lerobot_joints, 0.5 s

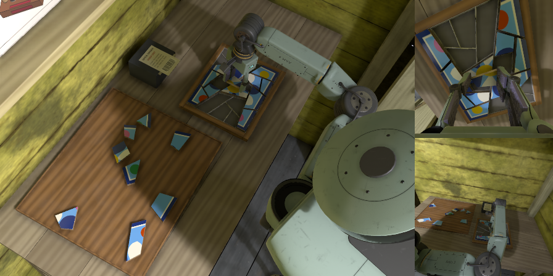R joints 83 103 -82 97 -76 96 -71, 655 -283 70, 0 1 -100, 100 -7 0, 52. Torso joints 563. Base. Camera 172 477 1267, 29 -39 -87, -70 -71 9
{"j1.pos": 83.4, "j2.pos": 102.8, "j3.pos": -81.6, "j4.pos": 96.6, "j5.pos": -75.9, "j6.pos": 96.4, "j7.pos": -70.8, "grip.pos": 43, "t1.pos": 562.7, "forward.pos": 0.0, "left.pos": 0.0, "turn_left.pos": 0.0}

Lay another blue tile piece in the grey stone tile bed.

{"j1.pos": 85.9, "j2.pos": 101.8, "j3.pos": -83.1, "j4.pos": 95.1, "j5.pos": -77.8, "j6.pos": 95.9, "j7.pos": -72.7, "grip.pos": 39, "t1.pos": 562.7, "forward.pos": 0.0, "left.pos": -0.1, "turn_left.pos": 0.0}
